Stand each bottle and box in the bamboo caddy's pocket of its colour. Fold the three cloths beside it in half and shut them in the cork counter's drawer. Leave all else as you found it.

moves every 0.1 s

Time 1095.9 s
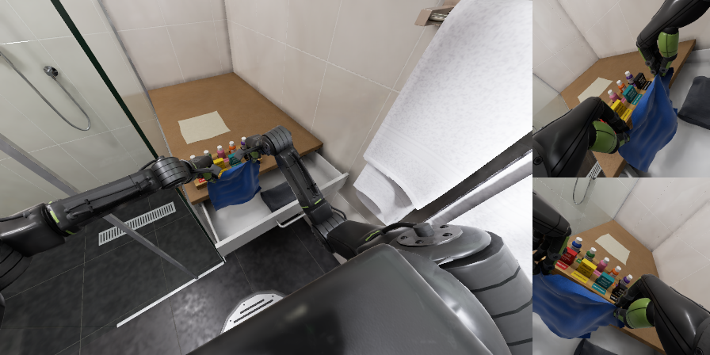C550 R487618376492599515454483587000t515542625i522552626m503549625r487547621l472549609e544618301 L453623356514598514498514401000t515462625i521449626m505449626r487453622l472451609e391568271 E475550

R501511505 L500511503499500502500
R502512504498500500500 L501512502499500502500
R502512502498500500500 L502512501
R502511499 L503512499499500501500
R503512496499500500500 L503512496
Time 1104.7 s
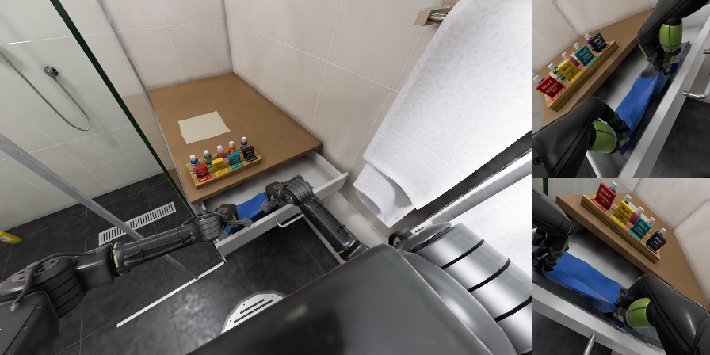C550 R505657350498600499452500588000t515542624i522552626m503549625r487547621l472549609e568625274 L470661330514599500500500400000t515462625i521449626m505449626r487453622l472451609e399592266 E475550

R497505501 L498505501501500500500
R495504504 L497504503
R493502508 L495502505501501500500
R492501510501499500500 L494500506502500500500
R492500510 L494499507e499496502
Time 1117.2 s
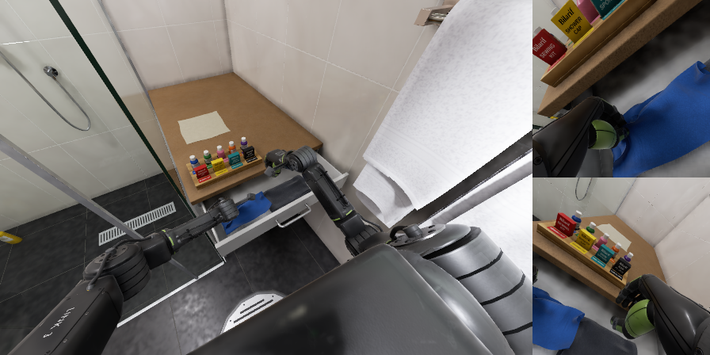C550 R505634375490598514452482586023t515528624i521566625m504566625r487566622l473568609e565620292 L459679348506600496552493415000t518451623i520438625m503453625r487450622l472448609e423599274 E475550

L500499498
Lt501474485m502506497
L501499497
hold
L501499497m501506496
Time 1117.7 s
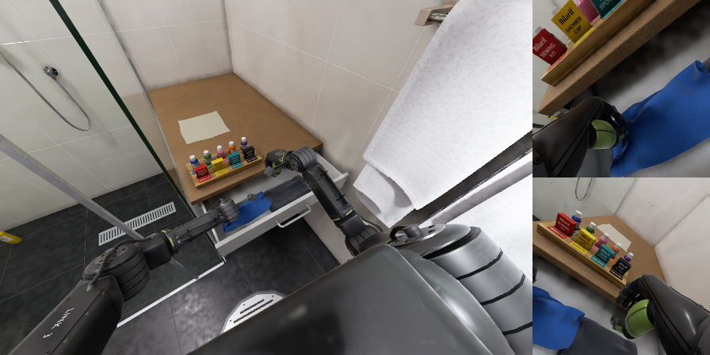C550 R505634375490598514452482586023t515528624i521566625m504566625r487566622l473568609e565620292 L460679348506600496552493415000t519450623i520437625m504456624r487450622l472448609e423599274 E475550

Li500517494
L501499497
hold
L500499498
L500498498
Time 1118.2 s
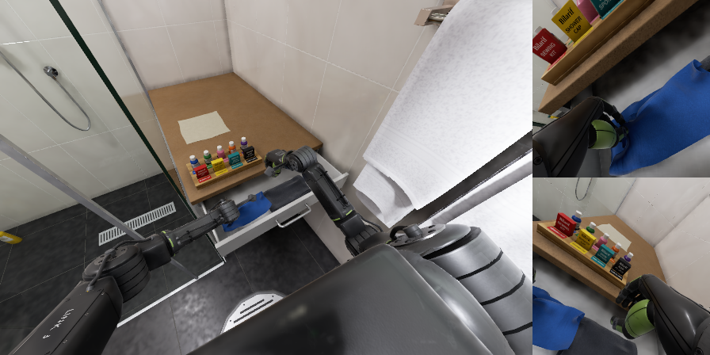C550 R505634375490598514452482586023t515528624i521566625m504566625r487566622l473568609e565620292 L460679347506600496552493415000t518450622i520437625m504458623r487450622l472448609e423599274 E475550

L501498497
hold
L500499498
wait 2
L500496499501500500500
L500493498502500501500
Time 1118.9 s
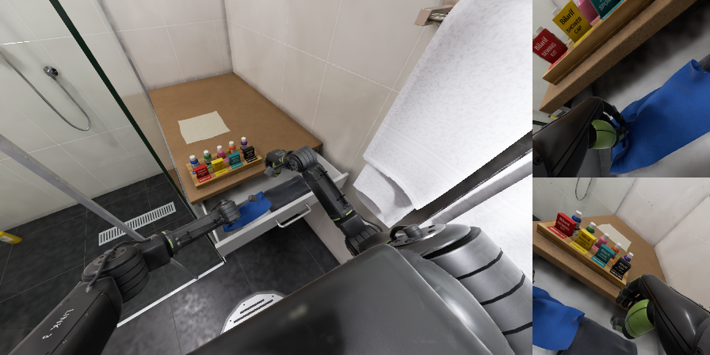C550 R505634375490598514452482586023t515528624i521566625m504566625r487566622l473568609e565620292 L461678346506600496552494415000t518450622i520437625m504458623r487450622l472448609e422599273 E475550

L500490498504501502500
L500489498505501503500
L500488498505501503500
L500488499505501503500m501503498e495495502
L500488499505501503500
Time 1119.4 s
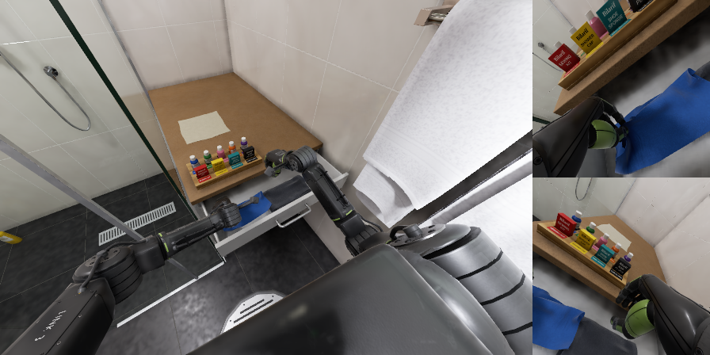C550 R505634375490598514452482586023t515528624i521566625m504566625r487566622l473568609e565620292 L461673346502600505551503414000t518450622i520437625m504458622r487450622l472448609e419598273 E475550

L500488498504501503500
L500490498503501502500
L500493499503501502500m501504498
L500496499
hold
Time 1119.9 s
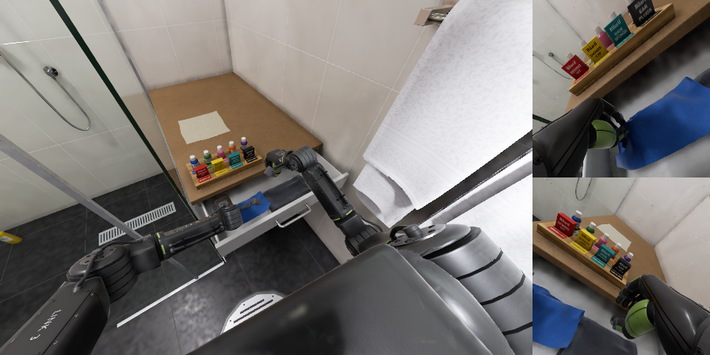C550 R505634375490598514452482586023t515528624i521566625m504566625r487566622l473568609e565620292 L461669346498599511549511414000t518450622i520437625m504458623r487450622l472448609e417597273 E475550

hold
Lm500493501r501493500l500494500
hold
Lm500493501r502493500l500493500
Lm501493501r501493499l500491501
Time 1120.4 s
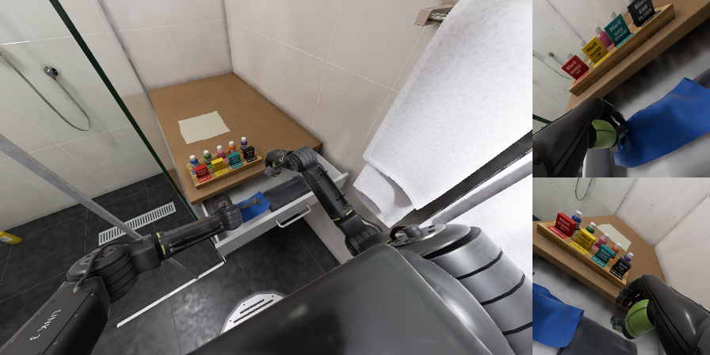C550 R505634375490598514452482586023t515528624i521566625m504566625r487566622l473568609e565620292 L461669346498599511549510414000t518447621i520435625m504453623r489442622l472441609e417597273 E475550

Lm501493501r500494499l500491501
Lm500493500r499493500l501491500
Lm500493500r499491501l501492499
Lm500492501r499491501l500492499
Lm500491502r500491500l500493499
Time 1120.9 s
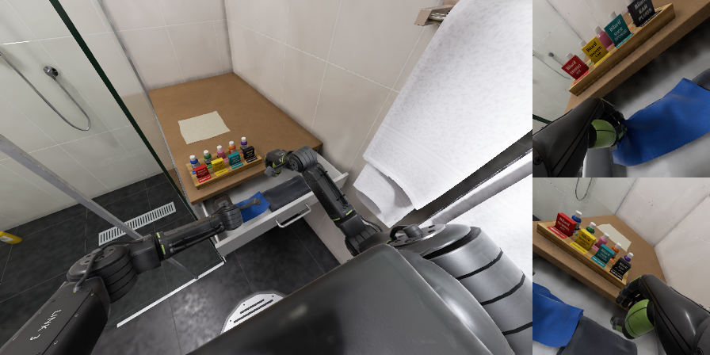C550 R505634375490598514452482586023t515528624i521566625m504566625r487566622l473568609e565620292 L461669346498599511549510414000t519445620i521434626m504448621r488430622l473427609e417597273 E475550

Lm500490503
Lm500490503l500498500
Lm500490503
Lm500490503
Lm500490502
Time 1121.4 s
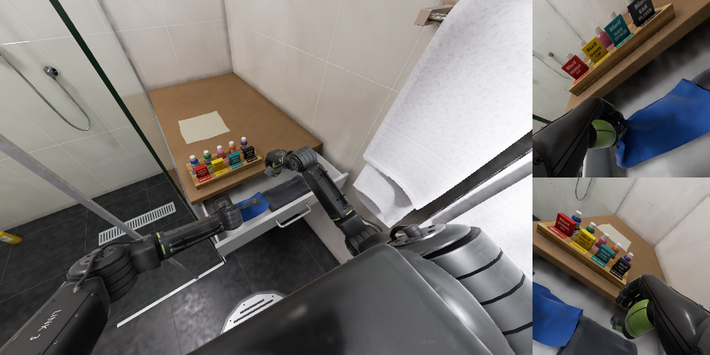C550 R505634375490598514452482586023t515528624i521566625m504566625r487566622l473568609e565620292 L461669346498599511549510414000t518445620i520434626m504435624r488425621l473424609e417597273 E475550

Lm500490501
Lm500492501
hold
hold
hold
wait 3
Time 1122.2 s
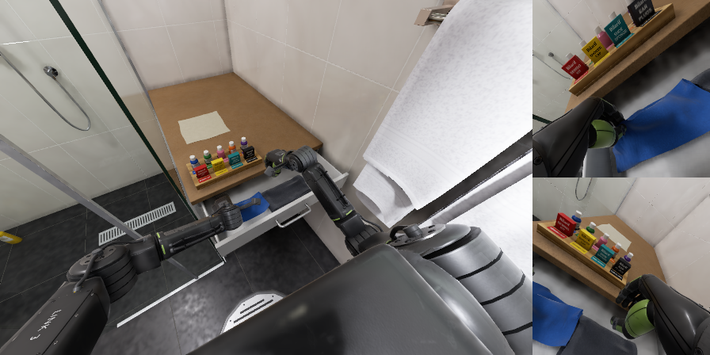C550 R505634375490598514452482586023t515528624i521566625m504566625r487566622l473568609e565620292 L461669346498599511549510414000t517445620i520434626m504426626r488425621l473424609e417597273 E475550

L498500500503500502500
L497501501507500504500
L497503502509500505500
L497505503509500505500
L498507502507500504500
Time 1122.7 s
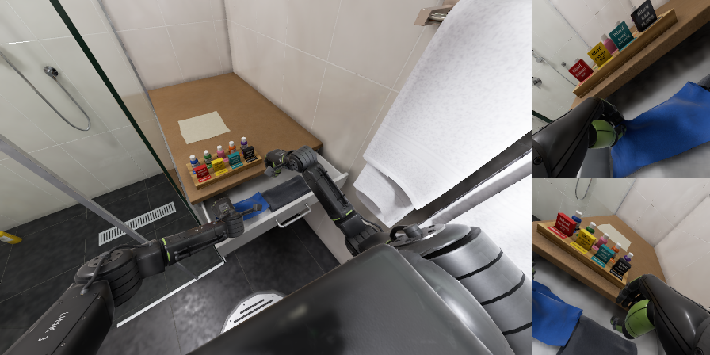C550 R505634375490598514452482586023t515528624i521566625m504566625r487566622l473568609e565620292 L459671349491597523548525416000t517445620i520434626m504426626r488425621l473424609e419600272 E475550

L499509499
L500508497500500500500
L502506495498500498500
L504505493497500498500
L504505492497500498500
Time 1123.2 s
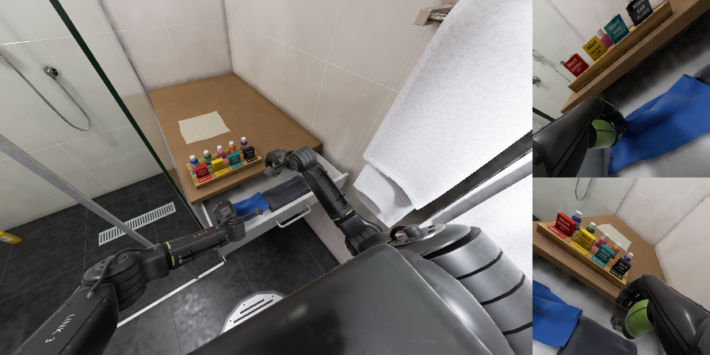C550 R505634375490598514452482586023t515528624i521566625m504566625r487566622l473568609e565620292 L460675347492597522548523416000t517445620i520434626m504426626r488425621l473424609e421602271 E475550

L504505491497500498500e500499501
L503505492497500498500e500499501
L503503494497500498500
L502503495
hold
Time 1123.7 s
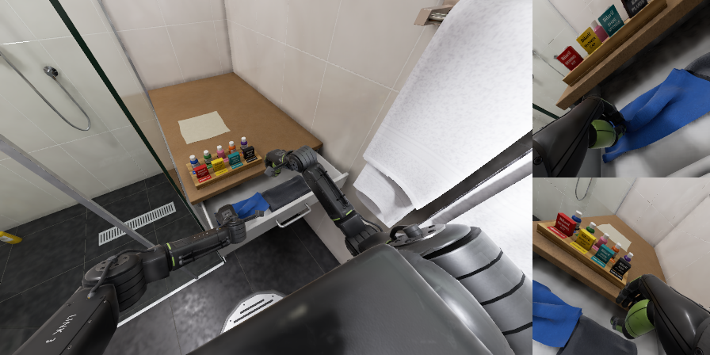C550 R505634375490598514452482586023t515528624i521566625m504566625r487566622l473568609e565620292 L462678343495598517549517415000t517445620i520434626m504426626r488425621l473424609e421602270 E475550

hold
hold
hold
L499496500
L498493501501500501500
L497490502502500501500
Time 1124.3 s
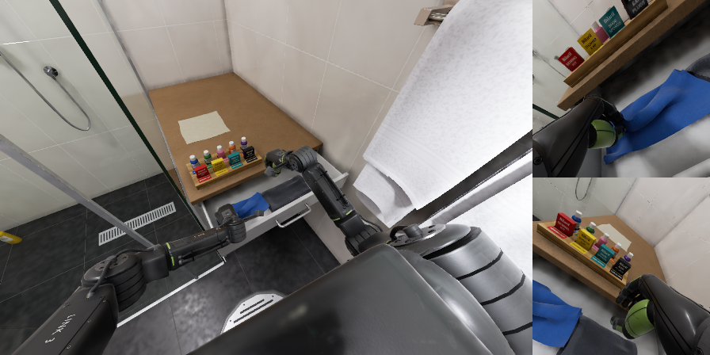C550 R505634375490598514452482586023t515528624i521566625m504566625r487566622l473568609e565620292 L462677344494598517549518415000t517445620i520434626m504426626r488425621l473424609e421602271 E475550

L497488503503500502500
L497489503503500502500
L496490504503500502500
L495493506504500502500
L494495507505500502500
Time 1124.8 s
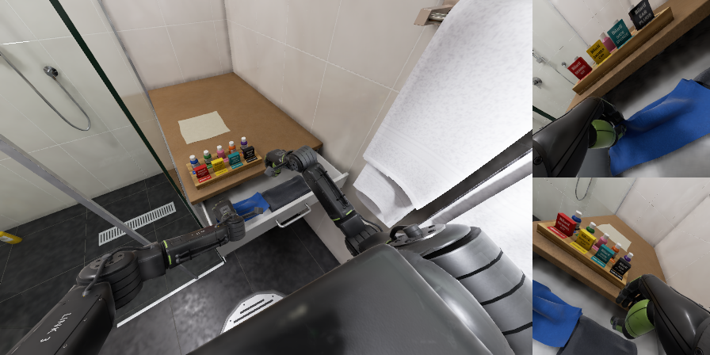C550 R505634375490598514452482586023t515528624i521566625m504566625r487566622l473568609e565620292 L460672347490597523548525416000t517445620i520434626m504426626r488425621l473424609e420601271 E475550

L494498507505501503500
L493499508505500503500
L493499508505500503500
L493500507505500503500
L496503505504500502500
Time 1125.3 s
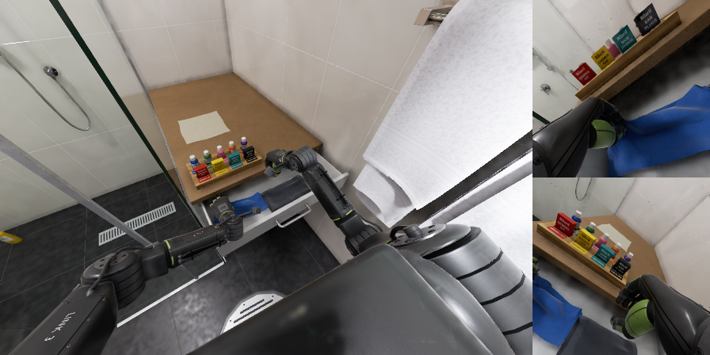C550 R505634375490598514452482586023t515528624i521566625m504566625r487566622l473568609e565620292 L456672352485594532546535419000t517445620i520434626m504426626r488425621l473424609e421601271 E475550

L498506502
L499509499e507501501
L500510497e507502501
L501508498
L500505498
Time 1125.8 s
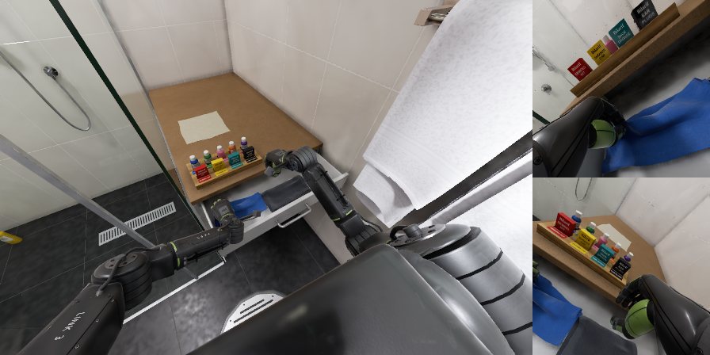C550 R505634375490598514452482586023t515528624i521566625m504566625r487566622l473568609e565620292 L456677353485593534546537419000t517445620i520434626m504426626r488425621l473424609e424603271 E475550

L500501498
hold
hold
hold
Li501495500
Li500492500
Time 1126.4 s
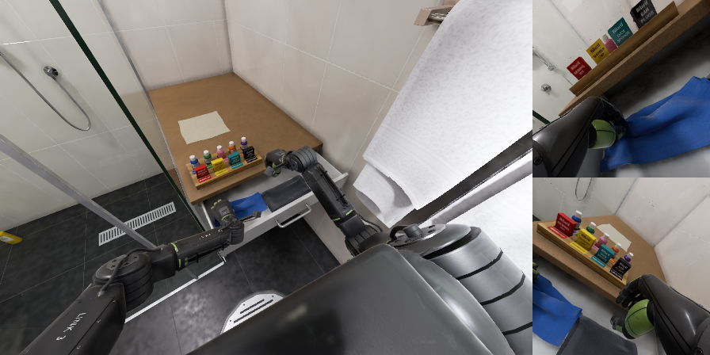C550 R505634375490598514452482586023t515528624i521566625m504566625r487566622l473568609e565620292 L456677352485593534546537419000t516443619i521432626m504426626r488425621l473424609e425603271 E475550

Li500492500
Li500495499
hold
hold
hold
